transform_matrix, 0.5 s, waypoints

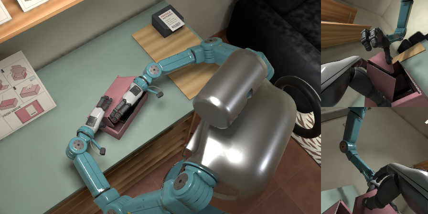R 448 74 991, 26 74 -62, -7 65 75, 61, tips 17 10 124, 21 85 125, 4 86 125. L 512 74 939, 6 -61 -79, -19 77 -61, 96, tips 16 10 124, 21 -104 125, 4 -106 125. Base. Camera 66 464 2191, 19 -38 -90, -87 -50 3
right matrix: -0.962 -0.073 0.262 0.448 0.153 0.652 0.743 0.074 -0.225 0.755 -0.616 0.991; gripper: 0.061; thumb: 0.017 0.010 0.124; index: 0.021 0.085 0.125; middle: 0.004 0.086 0.125
left matrix: -0.979 -0.193 0.063 0.512 -0.191 0.771 -0.608 0.074 0.069 -0.607 -0.792 0.939; gripper: 0.096; thumb: 0.016 0.010 0.124; index: 0.021 -0.104 0.125; middle: 0.004 -0.106 0.125
base: 0.000 0.000 0.000

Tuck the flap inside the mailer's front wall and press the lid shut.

right matrix: -0.964 -0.079 0.256 0.448 0.145 0.651 0.745 0.071 -0.225 0.755 -0.616 0.974; gripper: 0.067; thumb: 0.013 0.003 0.124
left matrix: -0.992 -0.120 0.028 0.506 -0.116 0.834 -0.539 0.067 0.041 -0.538 -0.842 0.928; thumb: 0.014 0.016 0.122; index: 0.022 -0.106 0.124; middle: 0.004 -0.107 0.125
